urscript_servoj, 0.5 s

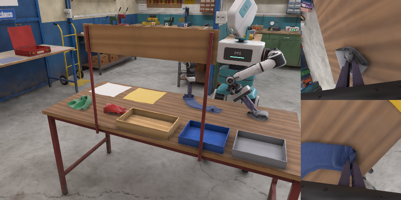R joints 72 73 -85 129 78 -81 111, 347 -288 815, 5 3 -100, -81 -58 -6, 6. L joints 98 10 -121 91 89 -104 77, 438 207 842, 0 70 -71, -1 -71 -70, 8. Torso joints 314. Base. Camera 2022 311 1523, -80 -46 -39, -50 87 0
servoj([1.2596, 1.2813, -1.4750, 2.2543, 1.3527, -1.4171, 1.9354]) # right
rq_move(243) # right
servoj([1.7150, 0.1663, -2.1188, 1.5832, 1.5539, -1.8118, 1.3477]) # left
rq_move(239) # left
set_torso([0.314])
set_base([0.000, 0.000, 0.0000])

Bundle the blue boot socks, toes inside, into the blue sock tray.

servoj([1.2565, 1.2799, -1.4778, 2.2510, 1.3511, -1.4141, 1.9343]) # right
servoj([1.7157, 0.1390, -2.1234, 1.5642, 1.5697, -1.8076, 1.3514]) # left
rq_move(243) # left
